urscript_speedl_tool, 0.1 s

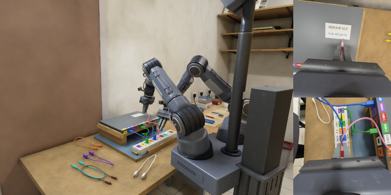R 94 434 1104, -39 81 -44, -73 2 68, 9. L -4 384 1321, -19 97 18, 68 0 73, 9. Base. Camera 543, 0 21 98, 100 -2 0

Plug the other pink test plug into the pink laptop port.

speedl(in_tool([0.001, 0.013, 0.020, 0.00, 0.00, 0.00]), a=5) # right
rq_move(255) # right
speedl(in_tool([0.000, 0.000, 0.000, 0.00, 0.00, 0.00]), a=5) # left
rq_move(255) # left
set_base([0.000, 0.000, 0.00])
